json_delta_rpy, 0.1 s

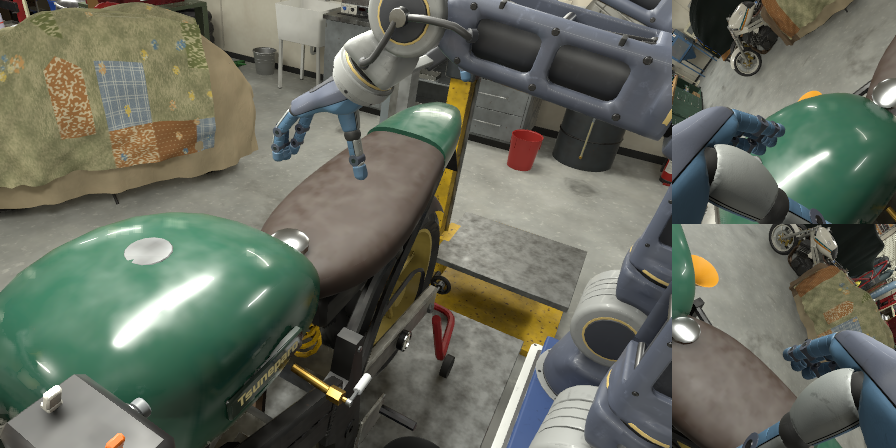R 571 -171 1540, 0 0 -100, 100 0 0, 81, tips 13 -10 103, 18 89 104, 3 90 105, -11 90 102. L 584 126 1493, 0 -5 -100, -100 1 0, 81, tips 13 10 103, 18 -89 104, 3 -89 105, -11 -90 102. Camera 299 583 1755, 42 -72 -55, -85 -53 5

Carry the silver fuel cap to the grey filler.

{"left": {"position": {"x": 14.3, "y": -13.8, "z": -10.9}}}
